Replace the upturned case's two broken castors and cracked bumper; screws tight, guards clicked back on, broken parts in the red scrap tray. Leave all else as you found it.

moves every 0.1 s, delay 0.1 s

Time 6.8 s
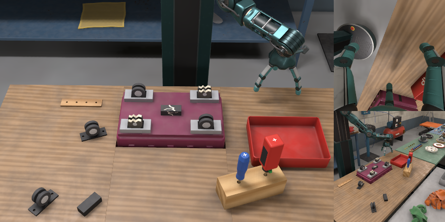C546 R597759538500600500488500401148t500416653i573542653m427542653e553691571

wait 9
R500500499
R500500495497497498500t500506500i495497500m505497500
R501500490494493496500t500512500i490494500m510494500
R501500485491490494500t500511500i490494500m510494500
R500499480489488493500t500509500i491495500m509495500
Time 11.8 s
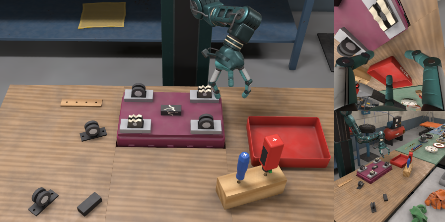C546 R550742510511597479590499543081t500451653i543525653m457525653e531708585

R481497508505482506500
R481497509505482505500
R481497509506482505500
R482497508506482505500
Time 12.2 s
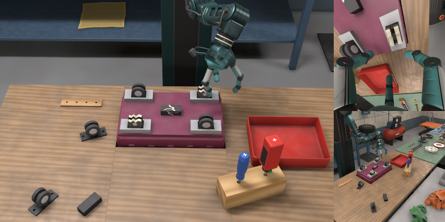C546 R541741514508599489575501566081t500451653i543525653m457525653e527709588

R483497507505483505500
R485497506504486505500
R489498505503490504500
R493499504502493502500
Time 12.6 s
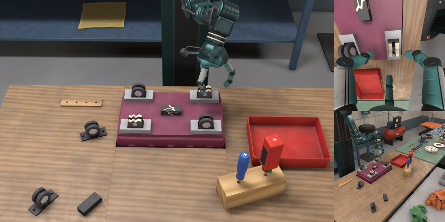C546 R534740517502600498557501582081t500451653i543525653m457525653e524710589

hold
hold
R500500500
hold
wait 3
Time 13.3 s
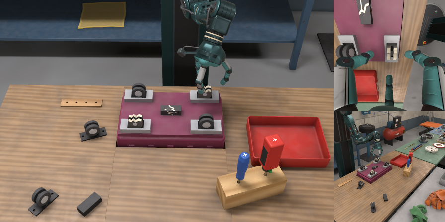C546 R532739518500600500552500585081t500451653i543525653m457525653e523711590

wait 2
R502510502t500505500i496497500m504497500
R504521503
R507531505501499500500t500505500i496497500m504497500
R507535505t500506500i495497500m505497500
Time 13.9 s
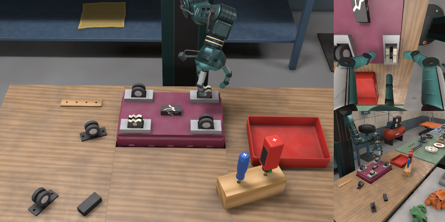C546 R533745519500600500552500585074t500455653i539523653m461523653e523711592

R505532504500500500500t500506500
R502523502t500506500i495497500m505497500
R500512500t500506500i495497500m505497500
Rt500506500i495497500m505497500
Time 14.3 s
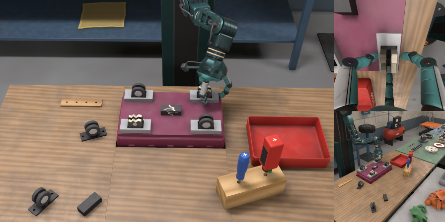C546 R535757520500600501552499586061t500462653i534520653m466520653e522713596

Rt500501500i495497500m505497500
Ri495497500m501500500
Rt500508498i493496498m508495498
Rt500522492i478487490m523486490
Rt500533486i466480480m536479480
Rt500535483i462478476m539477475
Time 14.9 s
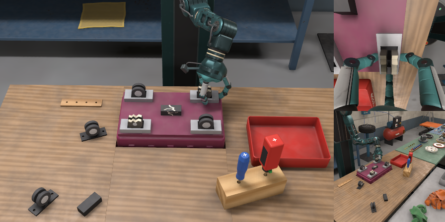C546 R535757520500600500552500586053t500465653i529517652m469518653e522713596

Rt500534484m538478477
R499498501
R499494501
R499490501
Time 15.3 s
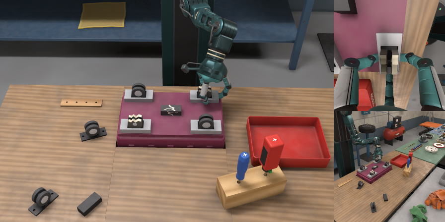C546 R535758520500600500551500586050t500466652i528516652m470517652e522713596

R499487500
R500489500
R501489500
R501491500
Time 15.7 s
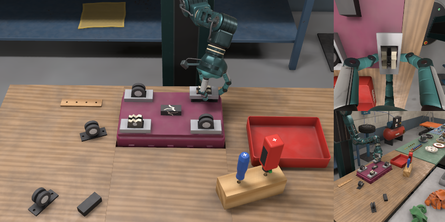C546 R535753520500600500552500586050t500467652i529517652m471517652e523712595

R500495500
hold
hold
R500486500
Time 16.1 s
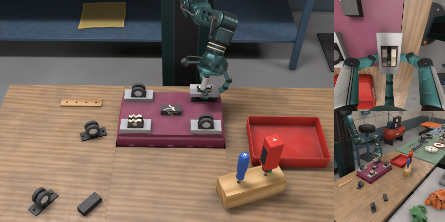C546 R535751520500600500552500586050t500467652i529517652m471517652e523712595

R503474500500499500500
R517473501500496500500
R533479504500492500500
R546489506500489500500
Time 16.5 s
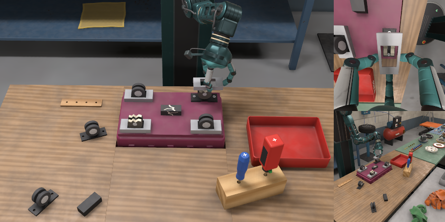C546 R540742521500600500548500588050t500467652i529517652m471517652e525711592

R553499506500487500500
R554508507500486500500
R552513506500485500500
R550518506500485500500i463477477m536478478
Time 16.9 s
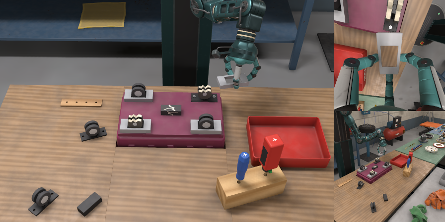C546 R562742523499600500530500595050t500467652i529517652m471517652e532710591

R550521506500485499500i463477477m536478478
R551522507499485499500i463477477m536478478
R552522507499485499500i463477477m536478478
R552522506499485500500i463477477m536477478
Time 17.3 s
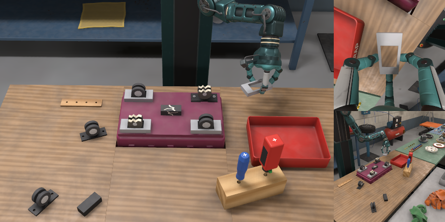C546 R583751526499600499508501600050t500467652i529517652m471517652e539708591

R551522506500485500500i464477477m536477478
R551522506500486499500i464477477m536477478
R550521506499486499500i464477477m536477478
R542522505499488499500i464477477m536477478
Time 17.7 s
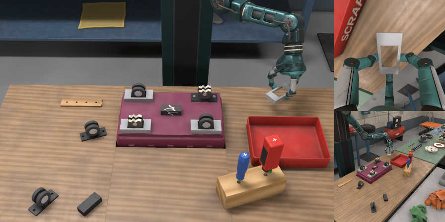C546 R605761529499600499487501599050t500467652i529517652m471517652e550702588

R533522504499491499500i464477477m536477478
R518520502500495499500i464477477m536477478
R507516500i464477477m536477478
R500509499i464477477m536477478
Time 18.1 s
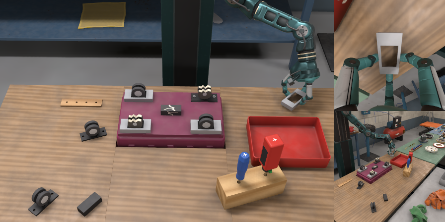C546 R617770531499600499476501597050t500467652i529517652m471517652e561695586

R499503499i464477477m536477478
Ri464477476m536477478
Ri464477476m536477478
Rt500526489i471481484m528482485
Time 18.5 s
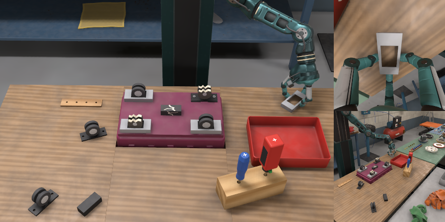C546 R617771530500600499476501597050t500467652i529516652m471517652e561694585

R499501500500499500500t500509498i490493497m510493497
Rt500499500i500500501m500500501
Rt500499500i501500500m499500500
Rt500499500i501501500m499501500
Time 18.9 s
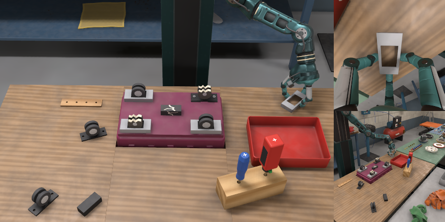C546 R617771530500600499475501597054t500464653i530517653m469518652e561694585

Rt500499500i501501500m499501500
R500499500t500495500i505503500m495503500
R498488500t500488499i511506500m489506500
R494476502499502500500t500487500i512507500m487507500
R478476506499508500500t500492500i508504500m492504500
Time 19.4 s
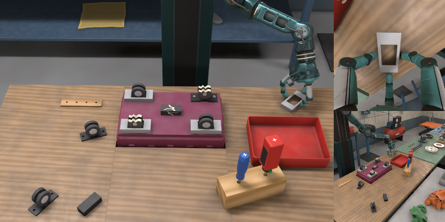C546 R616768530500600499475501597071t500455652i538522652m462522652e560695585

R462484512500515500500t500498500m497502500
R451488514501519500500
R447489515501520500500
R445489515501520501500
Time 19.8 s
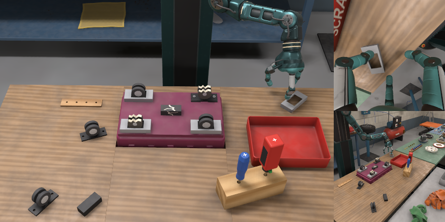C546 R600760535500600498497502600082t500451652i543525652m457525652e549705592

R446489515501520501500
R446489514500520501500
R446490514500520501500
R445490511501520500500
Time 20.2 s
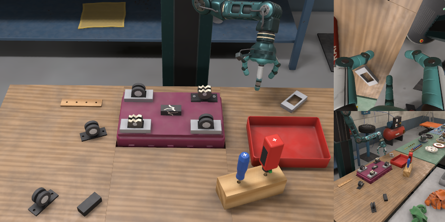C546 R577756541500600498525502597082t500451652i543525652m457525652e535712601

R445490507501521500500
R445490501500521501500
R445490496500520501500
R445491493501520501500
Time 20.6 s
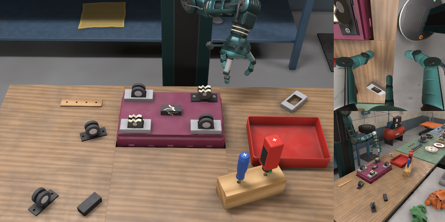C546 R554751544500600499553501585082t500451652i543525652m457525652e524715607

R445491491501520501500
R445491490500520501500
R444491490500520501500
R444491490500520501500
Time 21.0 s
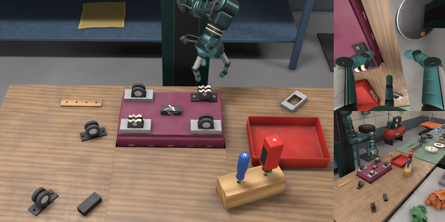C546 R531747540500600500575500566082t500451652i543525652m457525652e520715608

R447491490500519501500
R457493492500516501500
R469495494500511501500
R483497496500506501500
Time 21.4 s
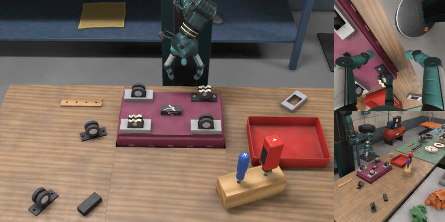C546 R511744537500600500589500545082t500451652i543525652m457525652e517715604

hold
hold
hold
hold
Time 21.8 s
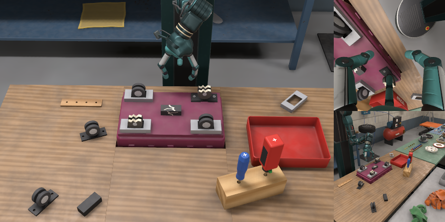C546 R508744536500600500591500542082t500451652i543525652m457525652e517714602

B501500500
B508500500
B520500500
B535500499
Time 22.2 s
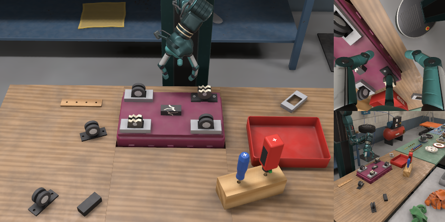C546 R508743535499600500591501542082t500451652i543525652m457525652e516714601

B547500499
B556500499
B561500499
B561500499
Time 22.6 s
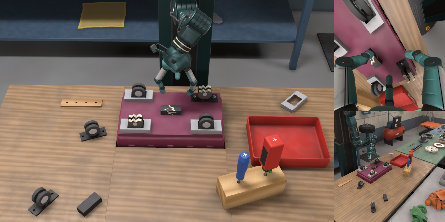C546 R505744513500600500591501542082t500451652i543525652m457525652e514714583

B557500499
B549500499
B539500500
B525500500
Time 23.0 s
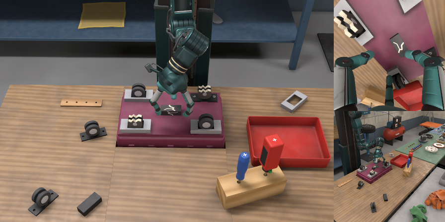C546 R502744490500600500591500542082t500451652i543525652m457525652e511714559

B511500500
hold
hold
hold
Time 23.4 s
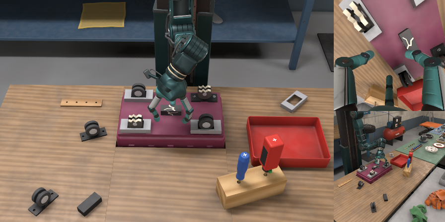C546 R501744486500600500591500542082t500451652i543525652m457525652e510714552

hold
hold
hold
hold
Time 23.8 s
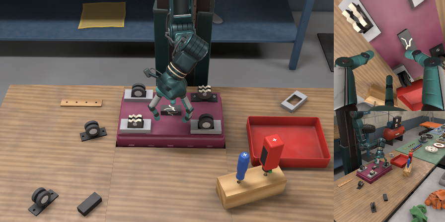C546 R501744486500600500591500542082t500451652i543525652m457525652e510714553

hold
R490497502500504500500
R477496502500508500500
R464495501500513500500
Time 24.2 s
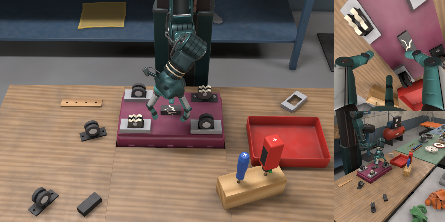C546 R499743487500600500592500539082t500451652i543525652m457525652e510714552

R457495502500516500500
R453497504500517500500
R454500504500517500500
R459503504500515500500
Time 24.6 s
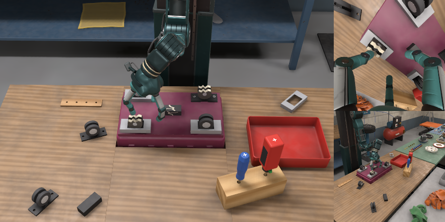C546 R480741488500600500599500517082t500451652i543525652m457525652e506714549

R466504503500513501500
R475503501500509501500
R483503501500506501500
R491502501
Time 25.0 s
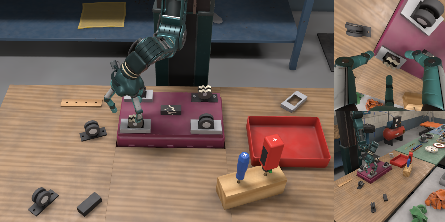C546 R467743488500600500600500500082t500451652i543525652m457525652e502713546

R497500500500501500500
hold
hold
hold
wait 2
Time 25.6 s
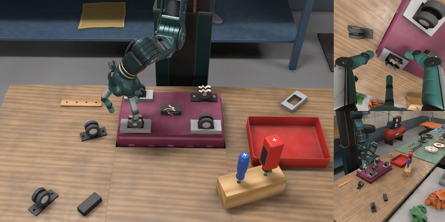C546 R466743489500600500600500498082t500451652i543525652m457525652e501713546

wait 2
R501508498t500505500i496498500m504498500
R503516495
R504524494500501501500t500505500i496498500m504498500
R503527493t500505500i496498500m504498500
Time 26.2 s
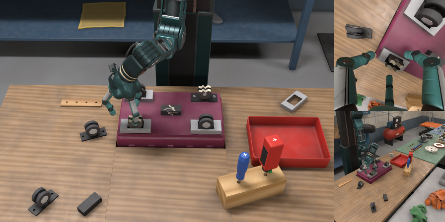C546 R466746488500600500600500498076t500454652i540523652m459523652e502713546

R502525496500500500500t500505500i496498500m504498500
R501518498t500505500i496498500m504498500
R500510500t500505500i496497500m504498500
Rt500505500i496497500m504498500
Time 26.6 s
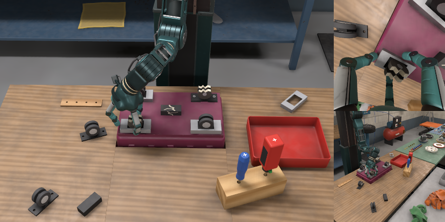C546 R467756486500600500600500498066t500460652i536521653m463521652e502713547

Rt500499500i496497500m504498500
Rt500499500i496497500m504498500
Ri496497500m504498500
Ri496497500m504498500
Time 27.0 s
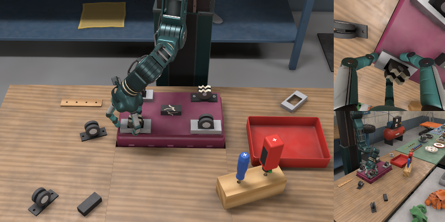C546 R467757486500600500600500498058t500461653i531518653m468519652e502713548

Rt500507499i492496498m508496498
Rt500520494i477487490m523487491
Rt500530488i465480479m535479480
Rt500532485i462478475m538478476
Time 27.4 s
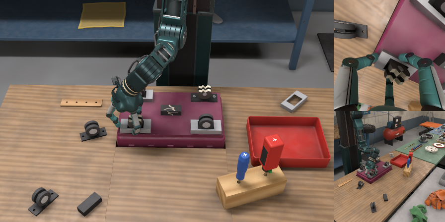C546 R467757486500600500600500498052t500464652i529517652m470517652e502713548

R501499500t500531486i462478476
R501498500t500530487i463479477
R501494500
R502490500i463479477
R502487500
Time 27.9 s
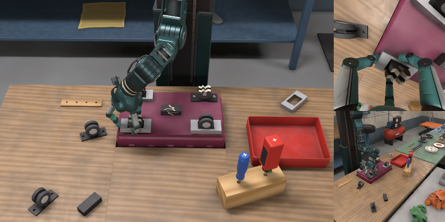C546 R467756486500600500600500498050t500466651i528516652m471517652e502713548

R501489500
R500490500
R500491500
R500494500
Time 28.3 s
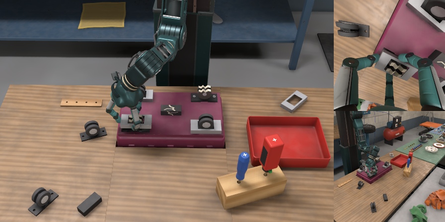C546 R467752486500600500600500498050t500466651i528516652m471517652e502713546

Rt500528488i462479477m538479477
hold
Ri462480477m538480477
R499498500i462480477m538480477
R500489500i462480477m538480477
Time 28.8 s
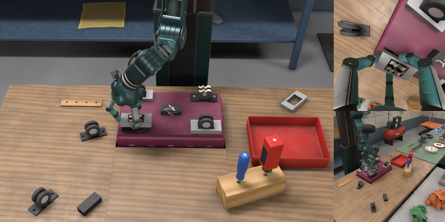C546 R467751486500600500600500498050t500466651i528516652m471517652e502713546

R498479499i462480477m538480477
R489474493i462480477m538480477
R478477488i462480477m538480477
R466486482i462480477m538480477
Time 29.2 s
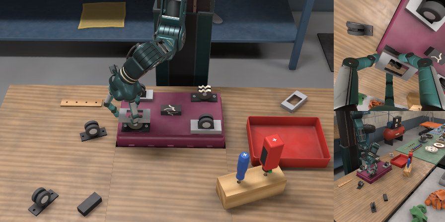C546 R466743485500600500600500498050t500466651i528516652m471517652e501712543

R459497478i462480477m539480477
R457509478501501501500i461480477m539480477
R460520479i461480477m539481477
R465529482i461481477m539481477
